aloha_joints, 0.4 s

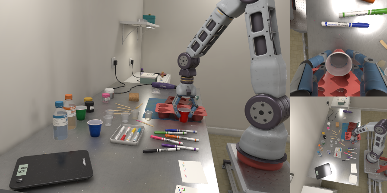R joints 36 9 134 0 37 -46, 593 -217 59, -1 0 -100, 99 17 -1, 34, tips 19 -24 147, 18 25 147, -18 25 146, -18 -24 146. Torso joints 357. Base. Camera 605 890 423, 15 -95 -26, -98 -17 5
[0.634, 0.165, 2.338, -0.007, 0.643, -0.795, 0.27, 0.019, -0.024, 0.147, 0.018, 0.025, 0.147, -0.018, 0.025, 0.146, -0.018, -0.024, 0.146, 0.357, 0.000, 0.000, 0.000]

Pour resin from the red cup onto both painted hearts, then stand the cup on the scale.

[0.779, 0.146, 2.196, 0.097, 0.915, -1.010, 0.15, 0.018, -0.021, 0.146, 0.018, 0.019, 0.145, -0.018, 0.020, 0.145, -0.018, -0.020, 0.145, 0.357, 0.000, 0.000, 0.000]
